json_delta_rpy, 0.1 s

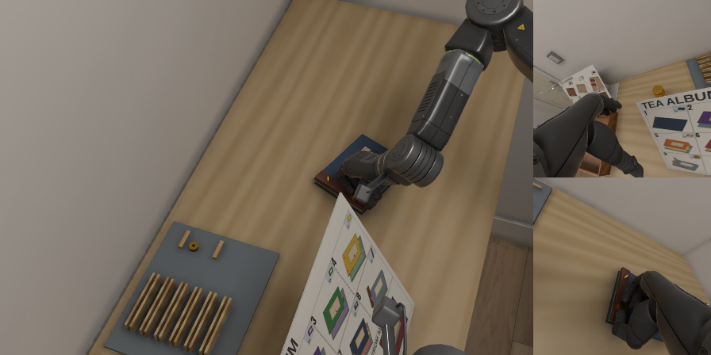R 393 -405 20, 1 0 -100, 52 -86 0, 5, tips 17 32 106, 18 60 107, 7 43 73, -10 40 65, -21 39 58. L 588 171 318, 0 0 -100, -100 0 0, 96, tips 15 12 123, 21 -106 124, 4 -106 125, -13 -107 122, -28 -104 102. Base. Camera 649 405 1116, -6 -63 -78, -99 13 -2

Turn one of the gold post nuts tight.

{"right": {"position": {"x": -0.2, "y": 0.2, "z": -0.4}, "rotation": {"roll": -0.1, "pitch": 0.2, "yaw": -9.1}, "grip": 0.00, "middle": {"middle_x": 0.0, "middle_y": 0.0, "middle_z": -1.3}, "ring": {"ring_x": 0.0, "ring_y": 0.0, "ring_z": -1.2}}, "left": {"position": {"x": 0.3, "y": 0.0, "z": -0.2}}}
